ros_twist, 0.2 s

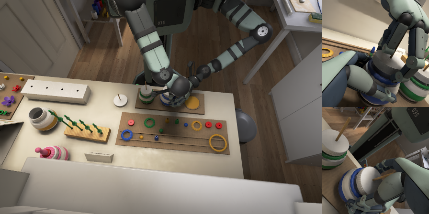R 429 -67 850, 0 -1 -100, -97 25 0, 69, tips 13 -2 105, 20 80 105, 5 80 105, -8 34 56. L 427 -65 808, -16 -94 -31, -99 17 -1, 77, tips 13 7 104, 18 -82 105, 3 -84 105, -10 -83 102. Base. Camera 817 -226 1478, -45 14 -88, 25 97 2

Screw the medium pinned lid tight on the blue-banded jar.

right_twist: {linear: {x: -0.002, y: -0.005, z: 0.001}, angular: {x: -0.01, y: 0.02, z: 0.04}}
right_gripper: {position: 0.070}
right_thumb: {thumb_x: 0.000, thumb_y: 0.000, thumb_z: 0.000}
right_index: {index_x: 0.000, index_y: 0.000, index_z: 0.000}
right_middle: {middle_x: 0.000, middle_y: 0.000, middle_z: 0.000}
right_ring: {ring_x: 0.000, ring_y: 0.000, ring_z: 0.000}
left_twist: {linear: {x: -0.001, y: -0.003, z: 0.000}, angular: {x: 0.00, y: 0.00, z: 0.00}}
left_gripper: {position: 0.063}
left_thumb: {thumb_x: 0.000, thumb_y: 0.000, thumb_z: 0.000}
left_index: {index_x: 0.000, index_y: 0.000, index_z: 0.000}
left_middle: {middle_x: 0.000, middle_y: 0.000, middle_z: 0.000}
left_ring: {ring_x: 0.000, ring_y: 0.000, ring_z: 0.000}
cmd_vel: {linear: {x: 0.000, y: 0.000}, angular: {z: 0.00}}
